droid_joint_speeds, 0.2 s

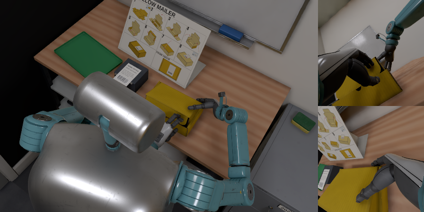R joints 34 32 -20 95 67 -66 70, 557 -143 849, -7 93 -37, 80 -17 -58, 96, tips 15 -12 123, 21 106 124, 4 108 125. L joints 55 7 -110 99 -60 -88 107, 433 -107 848, 82 -36 -45, -45 9 -89, 40, tips 15 -19 124, 22 -74 125, 4 -75 125. Torso joints 244. Base. Camera -240 -212 1991, 53 15 -83, 34 -94 4

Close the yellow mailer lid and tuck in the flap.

[-0.19, 0.02, 0.02, 0.20, -0.18, 0.26, -0.11, 0.00, 0.000, 0.000, 0.000, 0.000, 0.000, 0.000, 0.000, 0.000, 0.000, -0.10, -0.02, -0.05, -0.18, -0.10, 0.02, 0.13, 0.57, 0.000, 0.000, 0.000, 0.000, 0.000, 0.000, 0.000, 0.000, 0.000, 0.000, 0.000, 0.000, 0.00]
